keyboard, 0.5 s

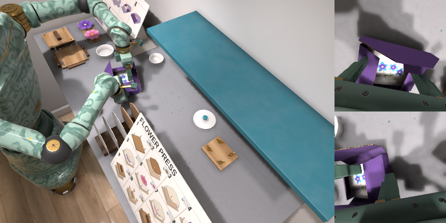R -153 837 650, 23 86 46, 32 38 -87, 0. L -158 815 770, 4 99 -14, 34 -15 -93, 100. Base. Camera 870, 4 83 55, 100 -5 0

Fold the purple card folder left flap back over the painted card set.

R> a1 r8 s15 k6 q1 j1 L> d8 f14 s13 i5 j1 z3
